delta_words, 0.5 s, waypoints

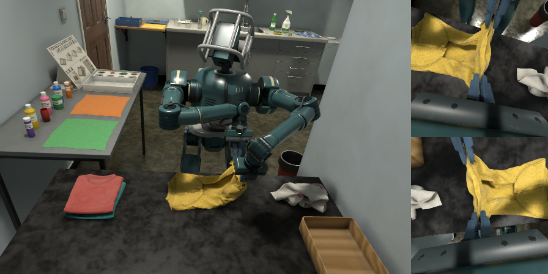R 184 660 927, 2 92 -40, -99 -3 -11, 7. L 197 658 794, -7 92 40, 99 3 10, 5. Base. Camera 1540, 4 52 85, 100 -8 0

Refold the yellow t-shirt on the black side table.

R right 48 down 59 away 1 tipnear 1 cw 3 tipleft 7 close 1 L right 43 down 59 near 1 tipnear 1 cw 3 tipleft 7 close 5 B500500500
